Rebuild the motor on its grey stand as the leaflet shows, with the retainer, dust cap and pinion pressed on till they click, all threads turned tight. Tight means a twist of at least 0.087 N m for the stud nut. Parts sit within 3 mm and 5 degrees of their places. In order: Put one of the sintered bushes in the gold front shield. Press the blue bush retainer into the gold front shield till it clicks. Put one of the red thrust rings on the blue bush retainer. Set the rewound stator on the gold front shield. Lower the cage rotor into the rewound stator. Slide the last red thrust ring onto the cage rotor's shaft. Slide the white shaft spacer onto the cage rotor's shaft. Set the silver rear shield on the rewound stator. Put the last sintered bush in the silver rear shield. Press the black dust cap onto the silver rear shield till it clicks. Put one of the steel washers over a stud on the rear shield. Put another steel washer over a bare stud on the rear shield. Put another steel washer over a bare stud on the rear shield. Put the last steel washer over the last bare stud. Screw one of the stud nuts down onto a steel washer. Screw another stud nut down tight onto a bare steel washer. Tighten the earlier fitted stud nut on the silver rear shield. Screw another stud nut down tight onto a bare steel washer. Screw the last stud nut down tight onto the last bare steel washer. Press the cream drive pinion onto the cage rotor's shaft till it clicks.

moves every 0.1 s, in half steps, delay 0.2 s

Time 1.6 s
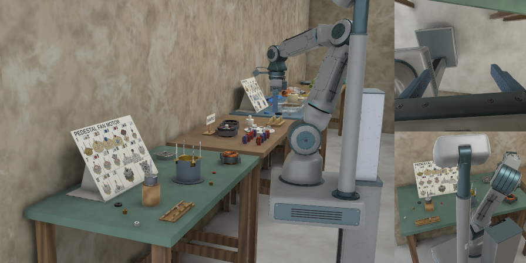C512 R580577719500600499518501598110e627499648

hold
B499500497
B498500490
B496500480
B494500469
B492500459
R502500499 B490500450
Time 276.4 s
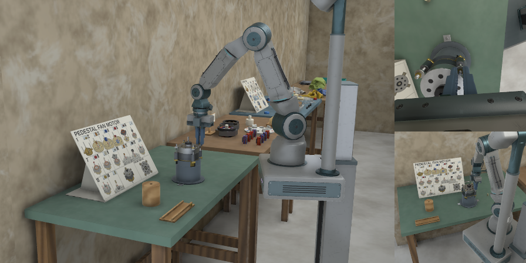C512 R502618736500600500587500450009e555500698

hold
hold
R500498500500500500513
hold
hold
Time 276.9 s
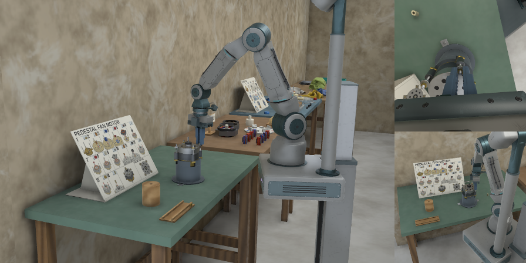C512 R502618736501600500575500434009e554500697

hold
R500496500
R500476500
R500454494500496500500
R498452456500474500500
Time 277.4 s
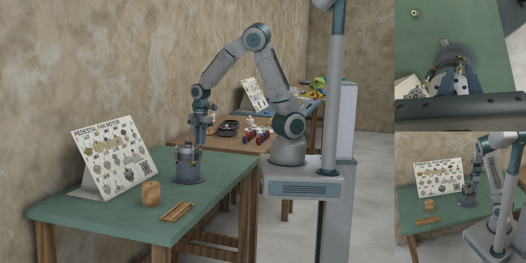C512 R502617736501600500575500434022e556500697

R495464413500448500500
R489488382500430500500
R489510369500422500500
R488526365500420500500
R488532365500420500500
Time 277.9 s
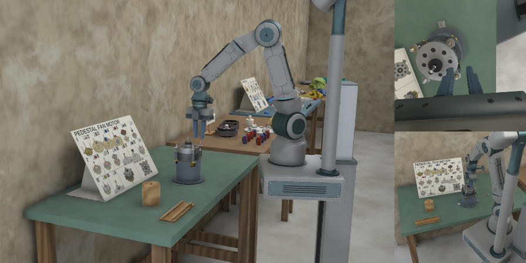C512 R500609717500600500595500468022e566496695

R489538369499422498500
R490542371499422498500
R490548371498424501500
R490552373498426501500e462528441
R490560377498428501500
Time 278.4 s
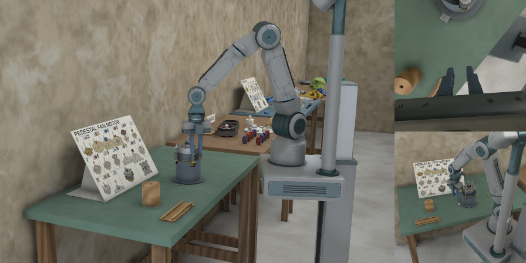C512 R497619682500600501592499540022e559500684

R490568384500430500500
R491578396500438500500
R492582412498446501500
R495576441498464501500
R496562470498482501500
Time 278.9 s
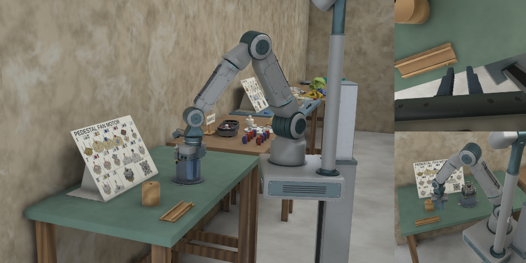C512 R494637652500600501551499586022e546512668

R497536490498494501500
R497514499
hold
hold
R484506497
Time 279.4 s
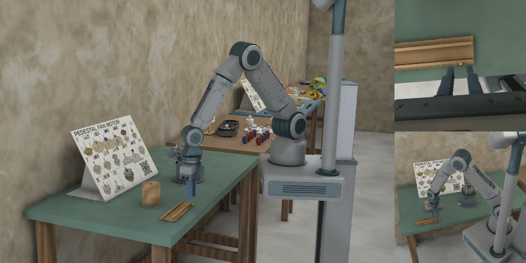C512 R493648646500600500539500592022e541517665

R470514493
R470522491
R477522495
R489518497
R496516499
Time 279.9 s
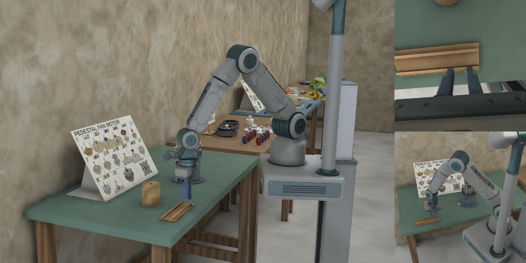C512 R488651644500600500540500592022e536522663

R500512500
R500508500
R504504499
R508500498
R511500496
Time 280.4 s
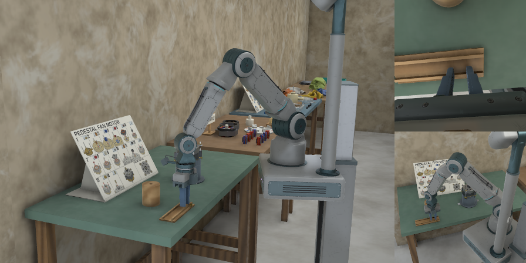C512 R487654644500600500540500592022e535524662

R511500496
R510500497
R510500497
R511500496
R511498496
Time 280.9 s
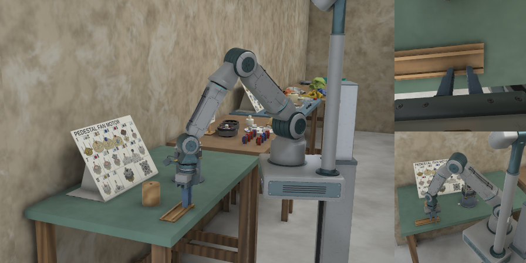C512 R490654643500600500540500592022e536523662

R507492496
R506484500
R527478506
R548480512
R539488509
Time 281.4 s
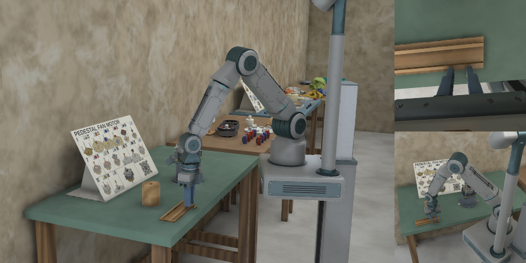C512 R492652643500600500540500592022e539520662

hold
hold
R500500500
R502498499500496500500
R500500500500478500500
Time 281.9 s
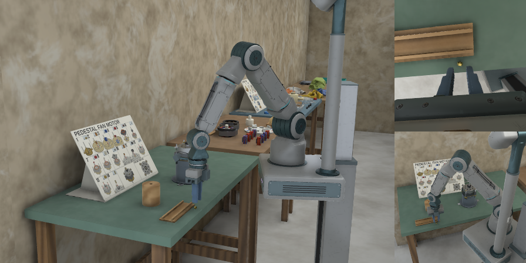C512 R498650644500600500540500592022e542517663

R500502500500458500500
R500504500500448500500
R499504498501444502500
R499504498501444502500
R500502500502444499500
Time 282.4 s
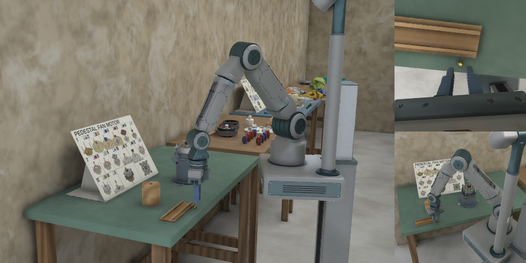C512 R499651644500600500510500599022e540517666

R500502500502444499500
R500504500500442500500
R500504500500442500500
R500502500500444500500
R499502498500444500500
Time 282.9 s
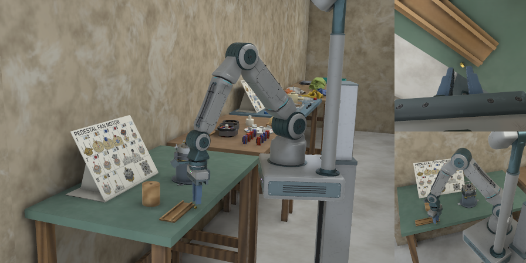C512 R499651644500600500458500591022e537518670

R500504500500446500500
R500508500500456500500
R500510500500468500500
R500508500500482500500
hold
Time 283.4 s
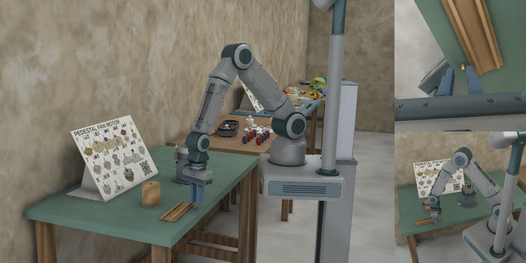C512 R499653643500600500422500563022e533519673

hold
hold
R500506500
R500512500
R500512500
R502508499
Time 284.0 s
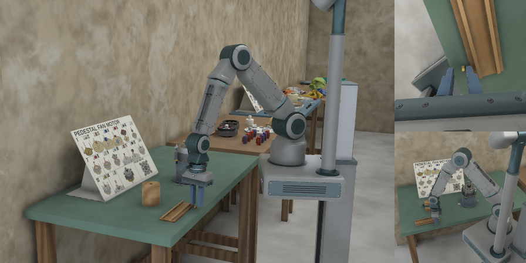C512 R499654643500600500419500559022e532520673

R504504499
R503502497
R503500497
R503498497
R506498498
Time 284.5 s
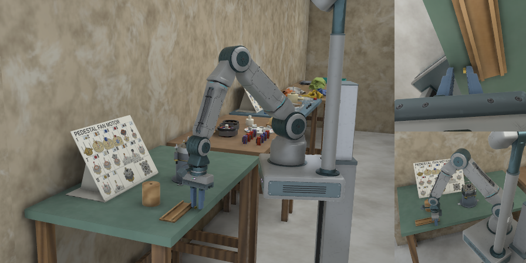C512 R499656643500600500419500559022e532521672

R506498498
R503498497
R503498497
R502494499
R501490502
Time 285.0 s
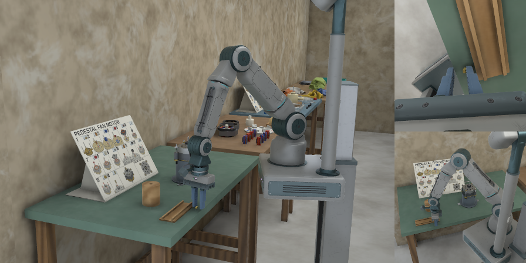C512 R500656642500600500419500559022e533521671

R495482504
R492480507
R494486506
hold
hold
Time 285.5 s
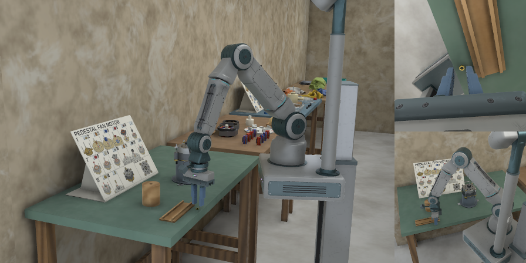C512 R499652643500600500419500559022e534518674

hold
R500496500500500500497
R500494500500498500500
R500494500500488500500
R500496500500474500500
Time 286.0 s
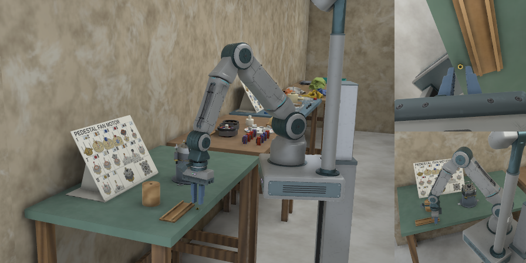C512 R499651643500600500419500558019e534518674

R500498500501460502500
R500498500501450502500
R500498500500444500500
R499498503500442500500
R501498502500442500500
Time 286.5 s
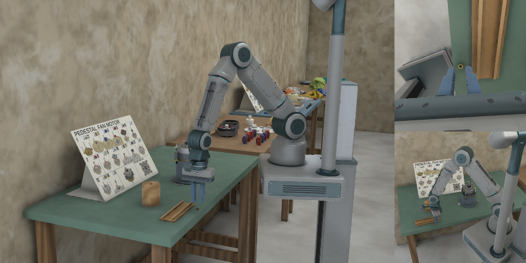C512 R499650643500600500403500524019e533518678

R502496499500442500500
R500498500500446500500
R498498501500450500500
R500498500500460500500
R500498500501470502500
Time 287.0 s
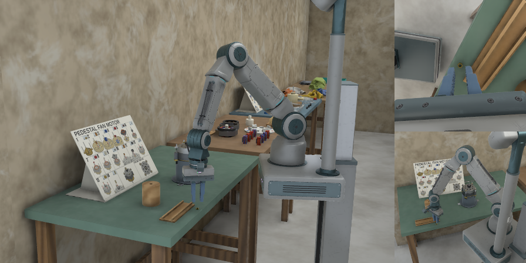C512 R499650643500600499404500474019e529519683

R500500500500484500500
hold
R500500500500500500500
hold
R502502499
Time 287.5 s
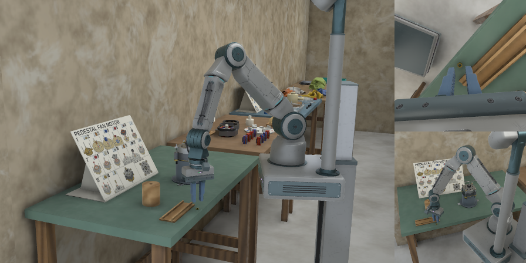C512 R499650643500600500408500460019e529519684

R501512502
R501522502
R500526500
R500524500
R500520500
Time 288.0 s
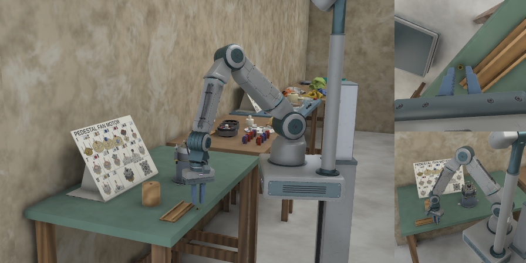C512 R499653643500600500408500460019e527521683

R500516500
R500512500
R500508500
hold
hold
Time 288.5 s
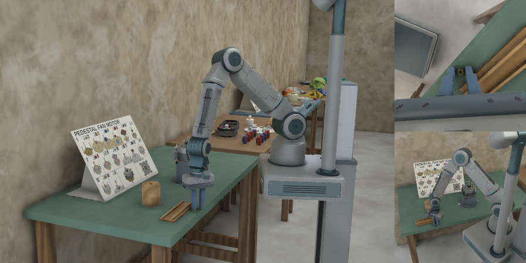C512 R499658643500600500408500460019e525524681

R501500502
hold
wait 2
R500500500500500500490
hold
hold
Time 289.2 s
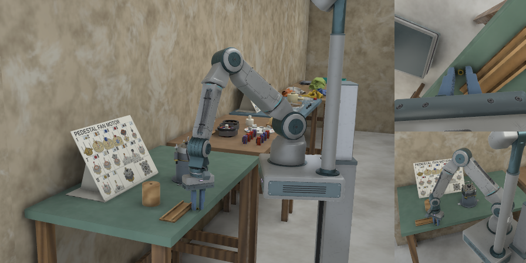C512 R499658643500600500408500460019e525524681

R500500500500500500497
hold
hold
R500474500
R499446504
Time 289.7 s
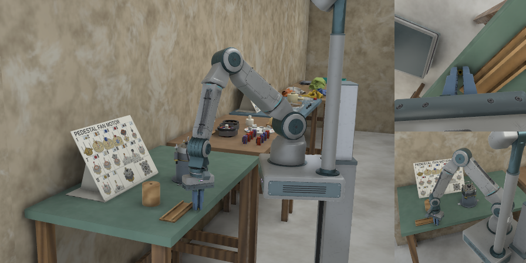C512 R499658643500600500408500460009e525524681

R493420525500496500500
R486412549500492500500
R477414577500488500500
R472422595502484499500
R469430605502484499500
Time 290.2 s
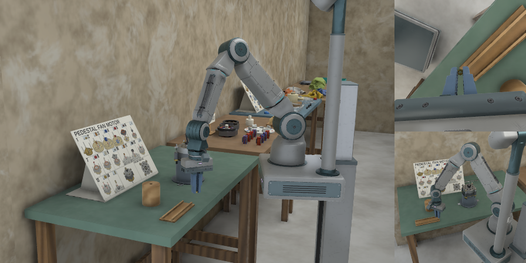C512 R497639652499600499410499456009e534512695

R468436609500484500500
R469442611500482500500
R467446614502482499500
R466450614502482499500
R466454616500482500500
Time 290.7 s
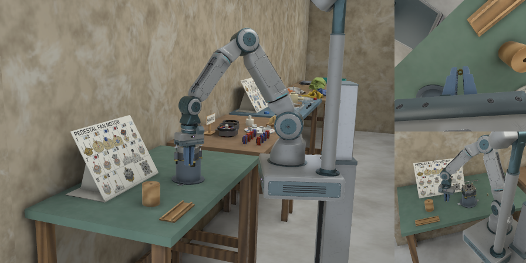C512 R489622681499600500418499442009e546505713

R467456618500482500500
R467460618502480499500
R467466614502482499500
R469474607502484499500
R475488586500486500500
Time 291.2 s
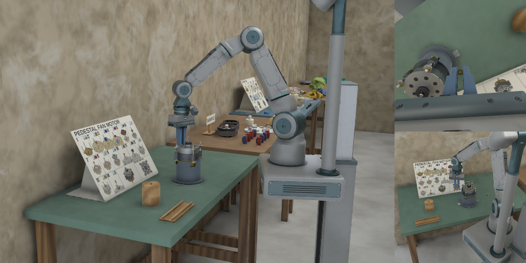C512 R480611711500600500429500429009e552504726

R482502561500490500500
R490506533
R495502512502498499500
R500500500
hold
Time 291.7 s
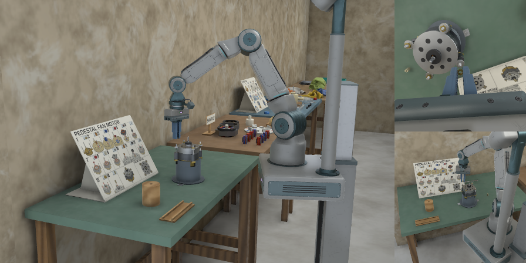C512 R476610725500600500435500424009e551506732

hold
hold
R500512500
R499522503
R499524503
R498520501
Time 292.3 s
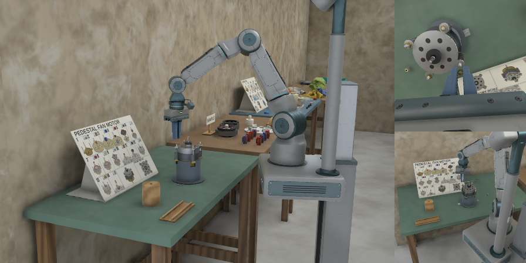C512 R476611725500600500435500424009e550507733

R500518500
R500516500
R500512500
R500512500
hold
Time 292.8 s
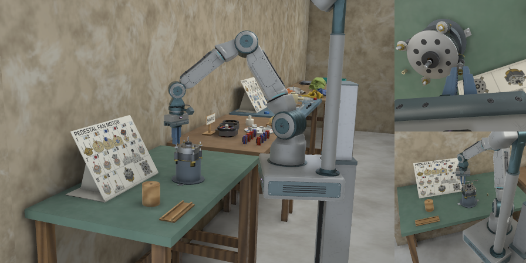C512 R476616725500600500435500424009e548508734

hold
hold
R500500500500522500500
R500500500498558501500
R500500500498584501500
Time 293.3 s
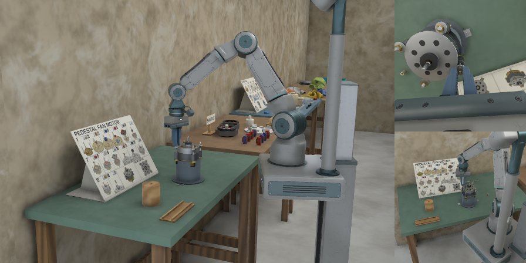C512 R476617725500600500434500425009e548509733

R500498500501594502500
R500498500500596500500
R500498500500596500500
R500500500500596500500
R500500500500594500500
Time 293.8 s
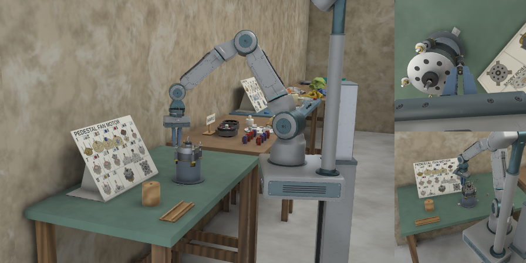C512 R476618725500600500400500494009e547507726

R500500500498594501500
R500500500498596501500
R500500500500596500500
R500500500500594500500
R500500500500594500500
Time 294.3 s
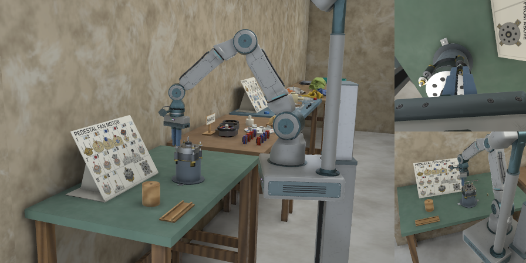C512 R476618725500600500431500573009e546506720

R500500500498596501500
R500500500498596501500
R500500500500596500500
R500500500500594500500
R500500500500594500500
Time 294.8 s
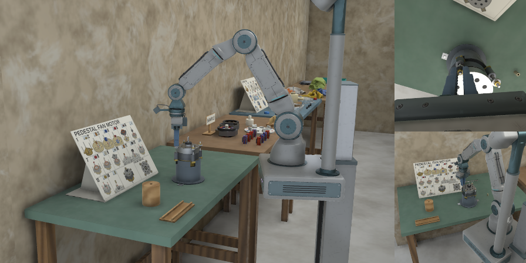C512 R476618725500600500512500599009e545505714

R500500500498596501500
R500500500498596501500
R500500500500596500500
R500500500500594500500
R500500500498594501500
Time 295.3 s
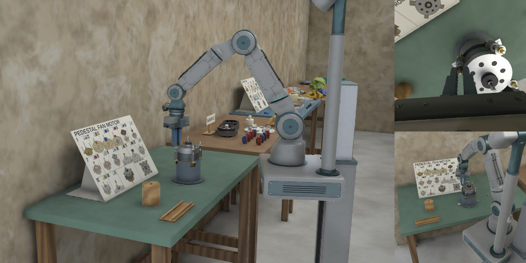C512 R476618725500600500584500555009e544506708

R500500500498596501500
R500500500500596500500
R500500500500594500500
R500500500500594500500
R500500500500596500500
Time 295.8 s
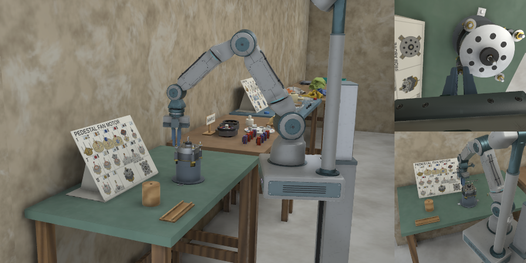C512 R476618725500600500596500471009e542506702

R500500500501596502500
R500500500501594502500
R500500500498570501500
R500500500500534500500
hold
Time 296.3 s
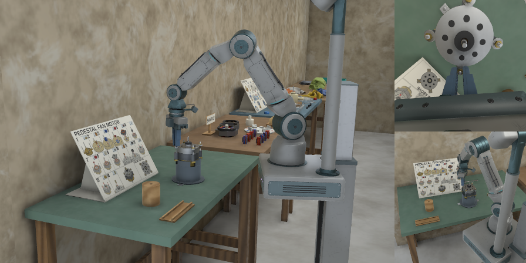C512 R476618726500600500541500409009e541508696

R500500500500500500500
hold
R500500500500498500510
hold
R500500500500500500500
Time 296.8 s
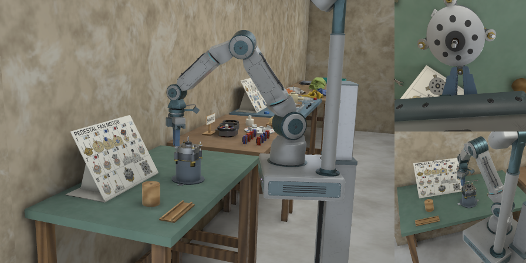C512 R476618726500600500533500406009e541508695

hold
R500500500
R500500500500472500500
R500500500500428500500
R501500502500400500500
R500498500500392500500
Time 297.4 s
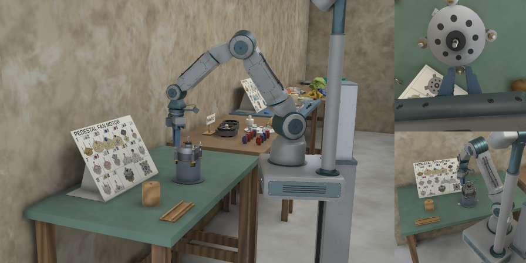C512 R476618725500600500547500412019e541507697

R500498500500390500500
R500500500502390499500
R500500500502390499500
R500500500500390500500
R500498500500392500500
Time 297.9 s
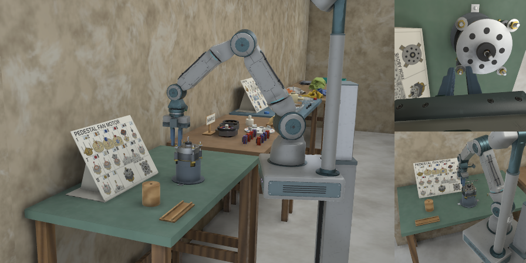C512 R476618725500600500600500491019e543506704

R500500500500392500500
R500500500502390499500
R501500502502390499500
R501498502499390498500
R500500500499390498500
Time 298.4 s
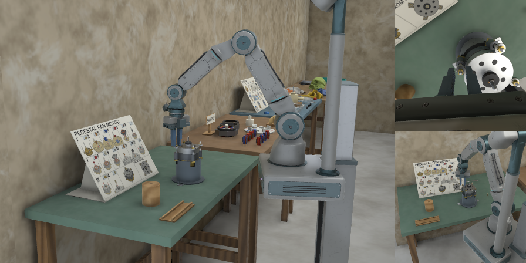C512 R476618725500600500561500579019e544505711

R500500500502390499500
R500500500502390499500
R500498500500390500500
R500500500500390500500
R500500500500392500500
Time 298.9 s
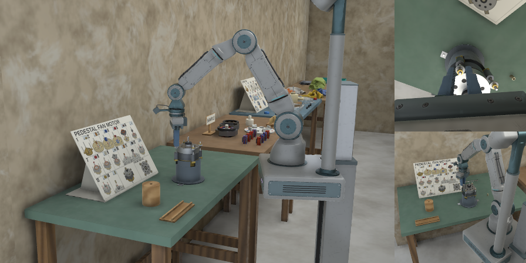C512 R476618725501600500465500594019e545506718

R500500500500392500500
R500500500500390500500
R500500500502390499500
R500500500502390499500
R500500500500390500500
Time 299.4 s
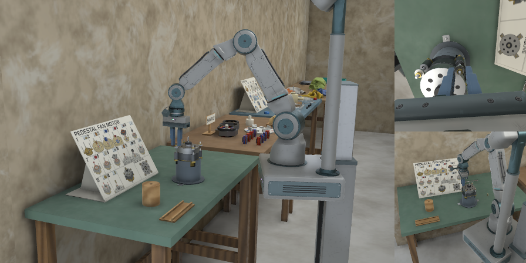C512 R476618725500600500402500521019e546507724

R501500502500390500500
R501500502500392500500
R500500500500418500500
R500500500500462500500
hold
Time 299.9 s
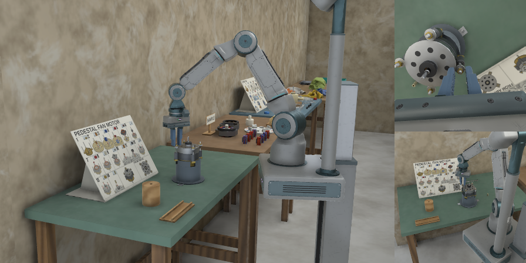C512 R476618726500600500428500430019e547508732

R499500498500500500500
R500500500500500500489
hold
hold
hold
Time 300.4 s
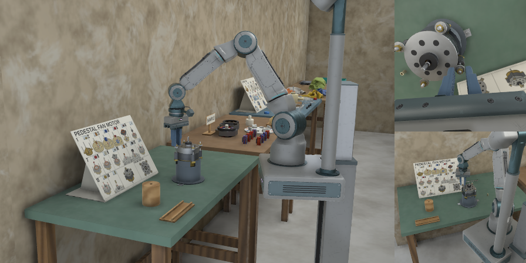C512 R476618725500600500435500424009e547508732

hold
R500500500500528500500
R500500500500572500500
R500500500500600500500
R500500500500608500500
R500500500500610500500
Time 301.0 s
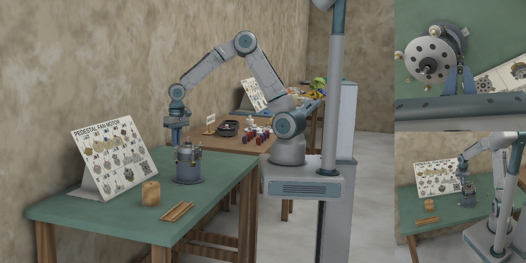C512 R476618725500600500414500450010e547507729

R500500500501610502500
R500500500501610502500
R500500500500610500500
R500500500500610500500
R500500500500610500500
